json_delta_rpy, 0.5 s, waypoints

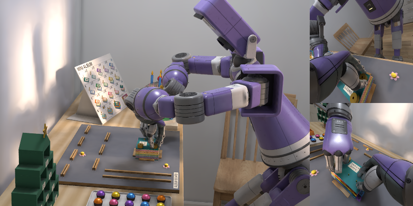R 435 18 77, -10 32 -94, 95 31 0, 13, tips 15 33 124, 23 61 125, 6 61 125, -10 41 66. L 420 111 78, 0 0 -100, 62 78 0, 15, tips 16 -29 124, 24 -59 126, 6 -59 125, -10 -42 57. Base. Camera 365 1854 763, 4 -96 -28, -100 -5 6

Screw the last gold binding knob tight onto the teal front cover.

{"right": {"position": {"x": -0.6, "y": -0.2, "z": -2.8}, "rotation": {"roll": 0.0, "pitch": 0.4, "yaw": 0.0}, "grip": 0.16, "thumb": {"thumb_x": 0.0, "thumb_y": -0.1, "thumb_z": 0.0}, "middle": {"middle_x": -0.5, "middle_y": 4.1, "middle_z": 1.8}, "ring": {"ring_x": 0.0, "ring_y": 0.2, "ring_z": -0.4}}, "left": {"position": {"x": 0.2, "y": 1.1, "z": -0.1}, "rotation": {"roll": 0.2, "pitch": 0.1, "yaw": -66.4}, "grip": 0.00, "thumb": {"thumb_x": -0.1, "thumb_y": -13.3, "thumb_z": -3.9}, "index": {"index_x": -2.0, "index_y": 9.7, "index_z": -3.7}, "middle": {"middle_x": -0.4, "middle_y": 5.8, "middle_z": -3.0}, "ring": {"ring_x": 0.0, "ring_y": -1.1, "ring_z": -1.4}}, "base": {"forward": -0.1, "left": 0.0, "turn_left": 0.0}}
